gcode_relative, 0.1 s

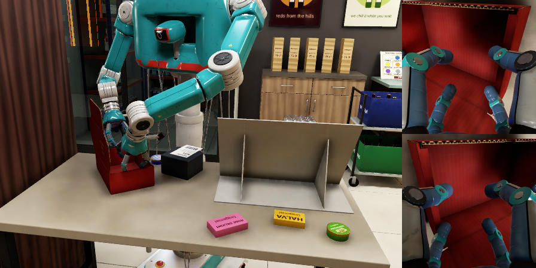R 335 -100 102, 27 46 -84, 91 15 38, 53, tips 0 -34 124, 33 0 123, 0 33 124, -45 0 125. L 426 47 100, -27 -48 -84, -31 87 -39, 58, tips 0 39 124, 33 0 123, 0 -33 123, -38 0 125. Base. Camera 1193 794 535, -81 -50 -31, -53 85 1

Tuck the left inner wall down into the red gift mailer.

T1 G91 G1 X-8.7 Y6.5 Z6.0 A-2.4 B0.9 C1.3 S78.5
T1 M100 (thumb) 0.0 -1.2 0.0
T1 M100 (index) 1.3 0.0 0.0
T1 M100 (middle) 0.0 1.3 0.0
T1 M100 (ring) 3.7 0.0 0.8
T2 G91 G1 X-13.9 Y6.9 Z8.0 A1.2 B-1.2 C-1.9 S87.4
T2 M100 (thumb) 0.0 -1.8 0.1
T2 M100 (index) 1.7 0.0 0.0
T2 M100 (middle) 0.0 -1.6 0.1
T2 M100 (ring) 2.8 0.0 -0.1
